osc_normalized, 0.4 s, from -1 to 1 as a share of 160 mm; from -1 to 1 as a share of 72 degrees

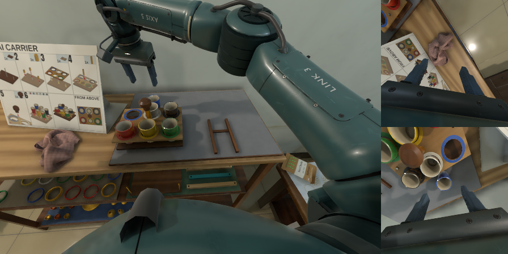R 586 24 974, 18 -8 -98, 48 88 1, 70. L 444 367 1036, 12 -6 -99, -48 87 -11, 70. Base. Head -14 46. Camera 107 -20 1211, 67 -17 -72, -25 -97 0

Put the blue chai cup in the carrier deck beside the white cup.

[0.122, -0.081, -0.368, -0.008, -0.008, 0.026, -0.28, 0.000, 0.000, 0.000, 0.000, 0.000, 0.000, -0.28, 0.000, 0.000, 0.000, 0.000, 0.000]
